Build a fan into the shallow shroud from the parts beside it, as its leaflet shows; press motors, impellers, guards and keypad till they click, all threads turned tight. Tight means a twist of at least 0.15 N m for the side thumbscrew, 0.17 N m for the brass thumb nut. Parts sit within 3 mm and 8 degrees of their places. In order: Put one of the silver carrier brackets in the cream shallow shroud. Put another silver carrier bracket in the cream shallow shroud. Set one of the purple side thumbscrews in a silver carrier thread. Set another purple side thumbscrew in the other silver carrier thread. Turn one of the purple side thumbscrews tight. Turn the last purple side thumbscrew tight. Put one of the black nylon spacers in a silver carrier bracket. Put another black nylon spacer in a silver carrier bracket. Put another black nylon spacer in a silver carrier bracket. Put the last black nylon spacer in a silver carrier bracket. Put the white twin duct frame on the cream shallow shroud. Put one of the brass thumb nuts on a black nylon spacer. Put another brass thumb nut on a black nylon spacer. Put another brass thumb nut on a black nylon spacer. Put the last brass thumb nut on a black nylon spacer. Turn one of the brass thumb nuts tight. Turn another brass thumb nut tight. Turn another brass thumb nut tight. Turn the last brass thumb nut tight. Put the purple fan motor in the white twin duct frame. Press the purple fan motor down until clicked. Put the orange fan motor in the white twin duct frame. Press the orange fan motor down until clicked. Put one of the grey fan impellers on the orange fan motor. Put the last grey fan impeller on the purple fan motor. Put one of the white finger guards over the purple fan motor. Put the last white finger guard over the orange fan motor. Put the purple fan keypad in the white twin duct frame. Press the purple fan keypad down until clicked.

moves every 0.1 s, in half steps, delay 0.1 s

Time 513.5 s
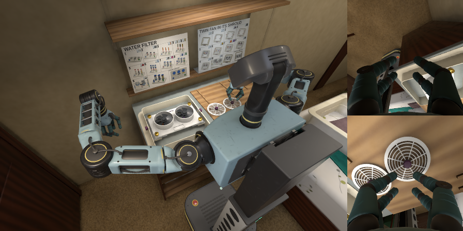C546 R593690467499599490599500490029t518477631i519523631m481522631r481478631e652631423 L413667384517599499508500600032t519524631i519476631m481476631r481524631e434618315

hold
hold
hold
hold
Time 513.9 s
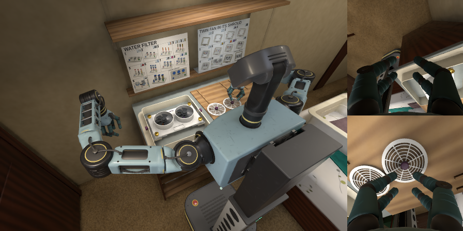C546 R594690467499599490599500490029t518477631i519523631m481522631r481478631e653631423 L413667384517599499508500600032t519524631i519476631m481476631r481524631e434618315

R499500498
hold
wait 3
R501516496
R501534496
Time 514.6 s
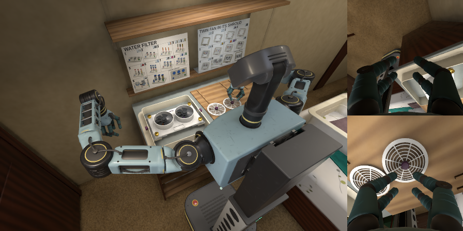C546 R593690467499599490599500490029t518477631i519523631m481522631r481478631e652631423 L413667384517599499508500600032t519524631i519476631m481476631r481524631e434618315

R501552496
R502558499t500505500i500495500m500495500r500505500e494508505
R502554499t500510500i500490500m500491500
R502542499500500500500t500504500i500496500m500496500r500505500
